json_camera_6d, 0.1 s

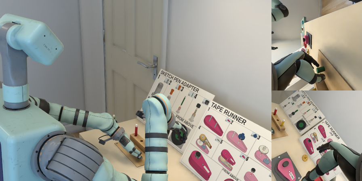R 128 188 1182, 0 92 38, 75 -25 61, 81, tips 13 -10 103, 18 89 104, 3 90 105. L 12 282 1485, 58 56 58, -48 -34 81, 15, tips 13 -20 105, 13 -59 106, 5 -36 63. Camera 851, 0 -92 -38
{"right": {"position": [0.128, 0.188, 1.182], "rotation": [-0.661, -0.288, 0.693, 0.751, -0.248, 0.612], "gripper": 0.081, "thumb": [0.013, -0.010, 0.103], "index": [0.018, 0.089, 0.104], "middle": [0.003, 0.090, 0.105]}, "left": {"position": [0.012, 0.282, 1.485], "rotation": [-0.652, 0.755, -0.076, -0.483, -0.336, 0.809], "gripper": 0.015, "thumb": [0.013, -0.020, 0.105], "index": [0.013, -0.059, 0.106], "middle": [0.005, -0.036, 0.063]}}

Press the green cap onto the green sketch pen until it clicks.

{"right": {"position": [0.128, 0.188, 1.182], "rotation": [-0.661, -0.289, 0.693, 0.751, -0.248, 0.613], "gripper": 0.081, "thumb": [0.013, -0.010, 0.103], "index": [0.018, 0.089, 0.104], "middle": [0.003, 0.090, 0.105]}, "left": {"position": [0.012, 0.282, 1.485], "rotation": [-0.651, 0.755, -0.076, -0.484, -0.336, 0.808], "gripper": 0.008, "thumb": [0.013, -0.026, 0.105], "index": [0.013, -0.053, 0.106], "middle": [0.005, -0.037, 0.063]}}
